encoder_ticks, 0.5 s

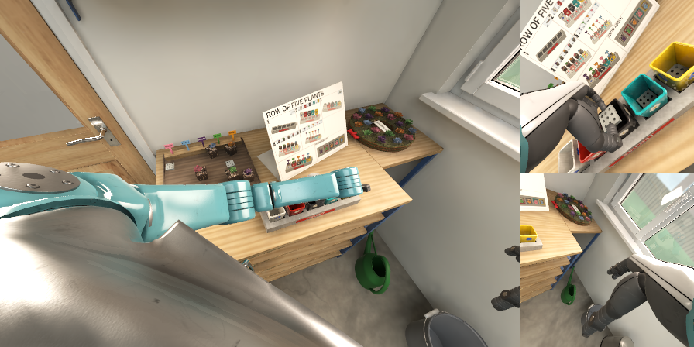R joints 25 50 -16 144 35 -113 61, 369 -291 293, 0 0 -100, 95 -31 0, 96, tips 15 -12 123, 21 106 124, 4 106 125. L joints 41 -2 -53 67 -2 -101 94, 488 69 74, -11 -4 -99, -63 -77 10, 18, tips 17 -23 107, 17 -69 108, 6 -44 65. Torso joints 465. Base. Head 32 52. Camera 90 41 655, 53 33 -78, 53 -85 0
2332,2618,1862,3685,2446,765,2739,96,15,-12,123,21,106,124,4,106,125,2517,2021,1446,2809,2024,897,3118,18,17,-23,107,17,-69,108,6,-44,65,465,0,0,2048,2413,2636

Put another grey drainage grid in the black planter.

2332,2618,1862,3685,2446,765,2739,96,15,-12,123,21,106,124,4,106,125,2516,2026,1443,2811,2029,903,3122,16,17,-24,107,17,-67,108,6,-44,64,465,0,0,2048,2412,2636
